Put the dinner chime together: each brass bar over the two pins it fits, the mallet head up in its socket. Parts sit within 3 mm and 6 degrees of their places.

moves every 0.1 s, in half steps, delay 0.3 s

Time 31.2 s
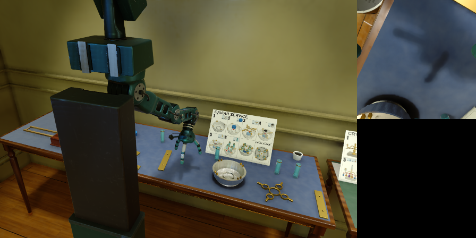C526 R516705553500600500529500596148t500416653i573542653m427542653e492623517

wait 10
R497496504500494500500t500506500i495497500m505497500
R493494508498484501500t500512500i490494500m510494500
R482494513499468503500t500511500i490494500m510494500
R472498520499456503500t500509500i491495500m509495500
R462502523499450503500t500506500i491495500m509495500
R457498526498446501500t500505500i491495500m509495500
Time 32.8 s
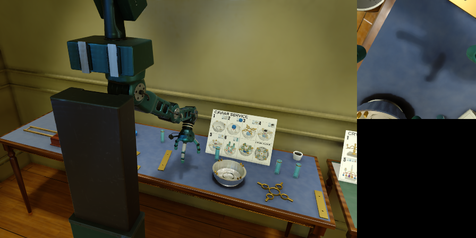C526 R514704555499600500513501599128t500427653i563536653m437536653e490622518

R453498523498446501500t500505500i491495500m509495500
R453496523497446504500t500507500i491495500m509495500
R453496521497446504500t500508500i491495500m510495500
R450494520498446501500t500508500i490494500m510494500
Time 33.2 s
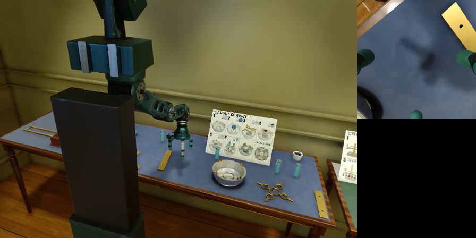C526 R505704561498600498475502597107t500434653i552530653m448530653e482624520

R447494520498448501500t500508499i490494499m510494499
R446492518498448501500t500508500i490494495m510494495
R445490516499446503500t500508500i490494490m510494490
R444490514499446503500t500509500i496497495m505497493
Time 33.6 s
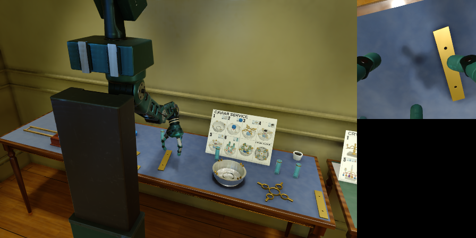C526 R495703565498600495440503580083t500445652i541523652m459523652e473629520

R444488514499446503500t500512494i496498494m503498494
R443488515498446501500t500512490
R442486513498446501500t500505499i494497496m505497497
R441486511499448503500t500508502i489494495m511493495
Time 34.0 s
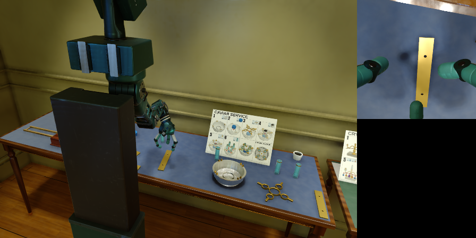C526 R485701567498600493417502555064t500455651i533519645m467519644e464634516

R441486511499448503500t500501497i501500500m499500500
R442486509496446502500t500504496i499499499m502499499
R442484509496446502500t500507495i495497498m505497498
R442484509496446502500t500499497i504502501m496502501
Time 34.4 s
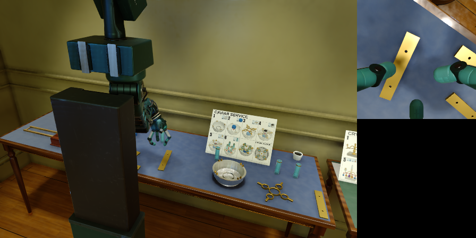C526 R471698570500600491401502515048t500465646i527515641m473516640e457638512

R440484510496446502500
R442484509495448503500
R442484509495448503500
R442484509494448501500
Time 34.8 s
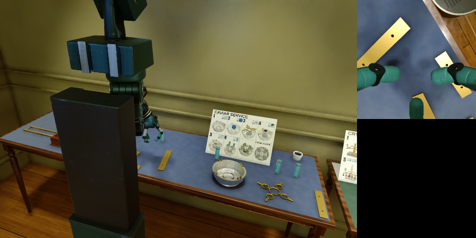C526 R460695572503599489402501480050t500466642i528516641m472516641e450640509

R441484507494446501500
R441482507491446500500
R440482505491448500500
R441482507491448500500
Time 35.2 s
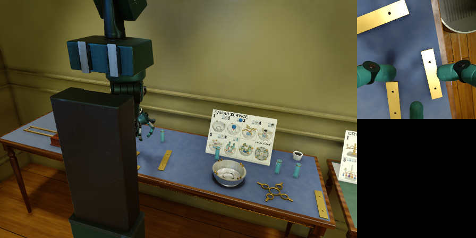C526 R447691574508599486419498441056t500464642i531518642m469518642e445640508

R443484506490448498500
R443484506489448496500
R442482504487448497500
R442484504487448497500
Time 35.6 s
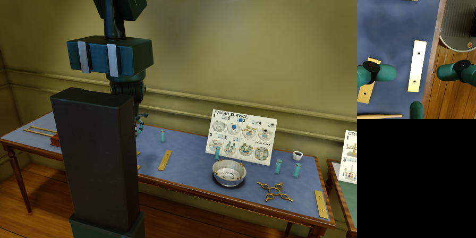C526 R436688575514597483443494418056t500464642i531518642m469518642e439639508

R446484504489450496500
R450486503489454496500
R463488503492466497500
R477492503495478498500
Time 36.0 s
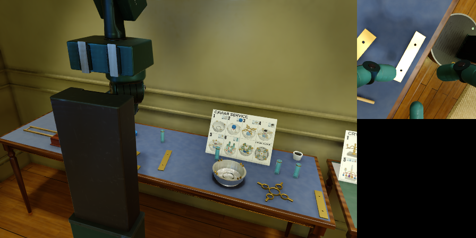C526 R423684576525595482481486403056t500464642i531518642m469518642e433636510

R489496501497490499500
hold
hold
R502500499500500500500
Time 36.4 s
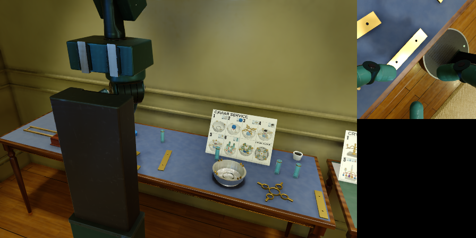C526 R419682576529594482494483402056t500464642i531518642m469518642e430634510

hold
R500500500
B500500496
B500500489
B499500480
R503500501 B499500471
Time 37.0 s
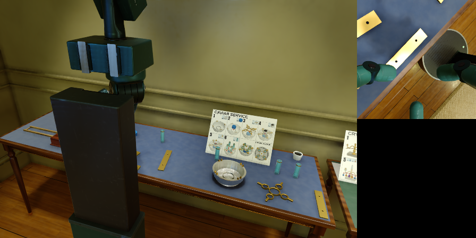C526 R419682576529594482494483402056t500464642i531518642m469518642e430634511

B499500463
B499500456
R502500499 B499500449
R502500499 B499500442
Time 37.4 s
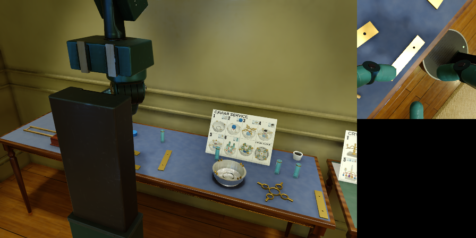C526 R430682578528594480487483402056t500464642i531518642m469518642e436634512

B498500436
B498500431
B498500426
R502500499 B498500422
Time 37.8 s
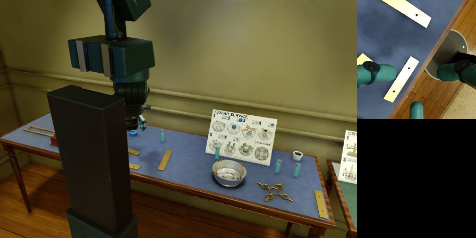C526 R457682579524594475469483407056t500464642i531518642m469518642e448634513

B498500419
B498500416
B498500414
B498500412
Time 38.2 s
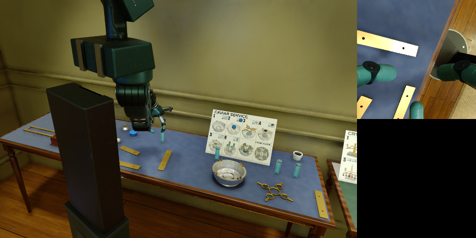C526 R485682575518594471451483415056t500464642i531518642m469518642e465634511

B498500412
B497500413
B497500415
B498500417
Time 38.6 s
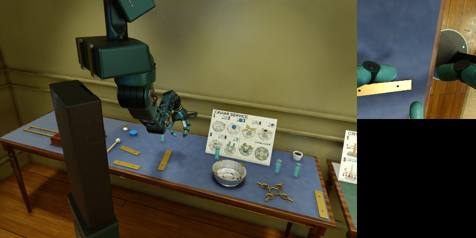C526 R518682561510594467431483429056t500464642i531518642m469518642e483634504

B498500420
B498500423
B498500428
B498500434
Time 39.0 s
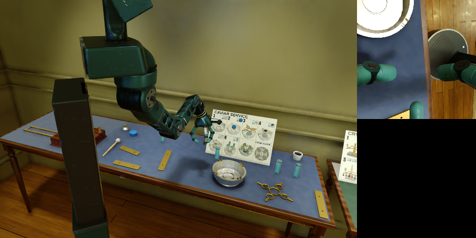C526 R545682541502594466416483448056t500464642i531518642m469518642e498634494

B498500440
R498498501 B499500447
B499500453
B499500461
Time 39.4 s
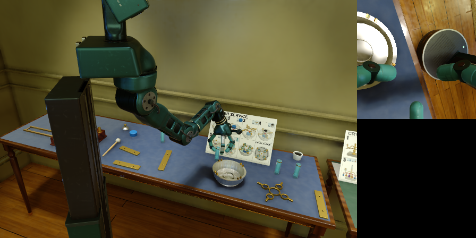C526 R566682518495594466407483467056t500464642i531518642m469518642e508634483

B499500469
R498500501 B499500477
B499500485
R497500504
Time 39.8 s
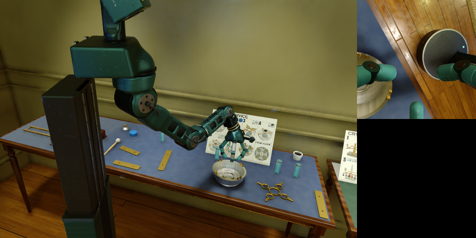C526 R573682506491594467404483476056t500464642i531518642m469518642e514634476

B504500499
B512500500
B522500499
B531500499
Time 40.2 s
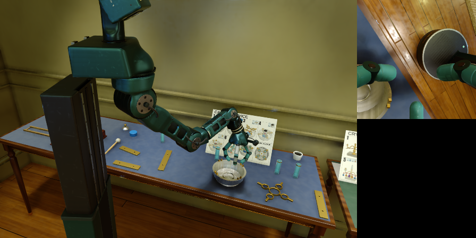C526 R575682503491594467404483479056t500464642i531518642m469518642e515634474

B539500499
B547500498
B555500497
B561500497
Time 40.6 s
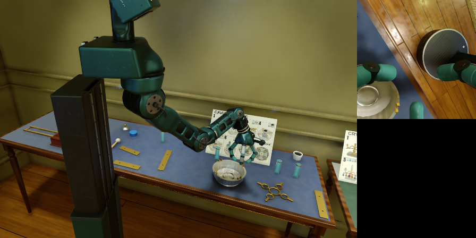C526 R587682502491594467404483479056t500464642i531518642m469518642e527634474

B565500496
B569500495
B572500495
B573500495
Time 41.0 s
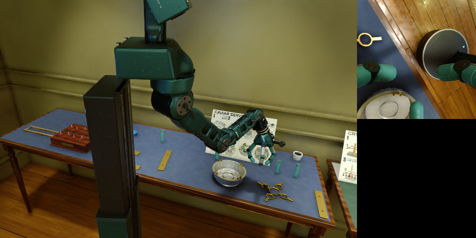C526 R615682500490594467403483480056t500464642i531518642m469518642e551634473

B573500495
B572500495
B569500496
B565500495
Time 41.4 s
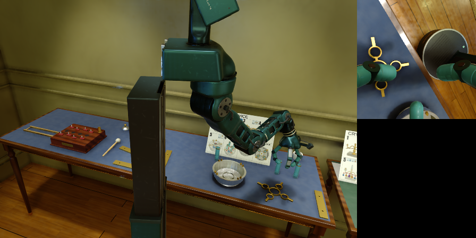C526 R647682497490594467403483482056t500464642i531518642m469518642e582634471

B560500496
B554500496
B547500497
B540500497
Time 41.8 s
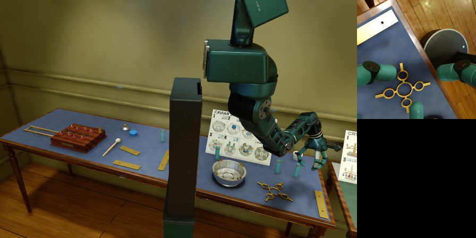C526 R674682495489594467403483483056t500464642i531518642m469518642e610634469

B531500498
B522500499
B512500499
hold
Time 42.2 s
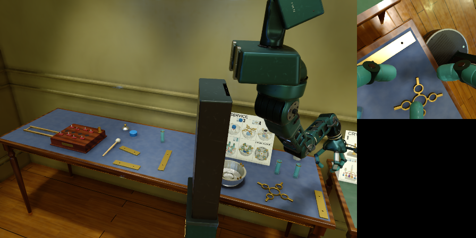C526 R691683493489594467403483483056t500464642i531518642m469518642e627634467

hold
hold
hold
hold
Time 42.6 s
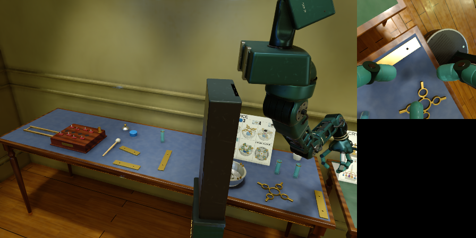C526 R692682492489594467403483484056t500464642i531518642m469518642e631634467

hold
hold
hold
hold
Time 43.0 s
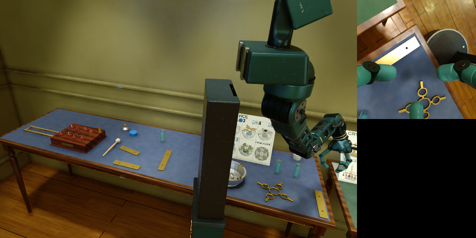C526 R692682492489594467403483484056t500464642i531518642m469518642e630634467

R500502500
R500510500e500510500
R502522499e500522500
R500534500e500536500
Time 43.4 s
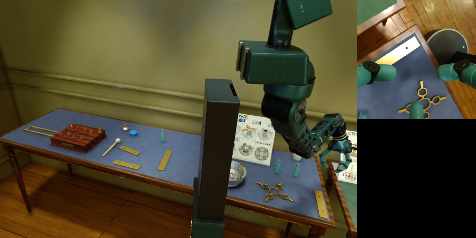C526 R692683492489594467403483483056t500464642i531518642m469518642e631634467

R500542500e500542500
R500552500e500546500
R500554500e499546498
R500550500e499546498
